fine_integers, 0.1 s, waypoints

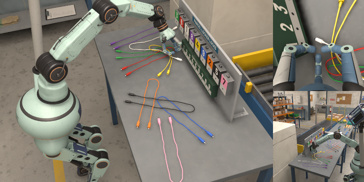R 649 108 893, 34 -48 -81, -46 67 -59, 16, tips 0 -16 133, 14 8 133, -14 8 132. Base. Camera 71 -1322 2088, 16 70 -70, 96 -28 -6
64900,10822,89265,-8438,26944,-8718,1611,0,-1581,13282,1417,833,13259,-1381,794,13249,0,0,0

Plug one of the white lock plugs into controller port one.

64820,9863,88804,-10315,25807,-8443,1655,0,-1587,13277,1433,832,13253,-1429,839,13247,51,0,-2
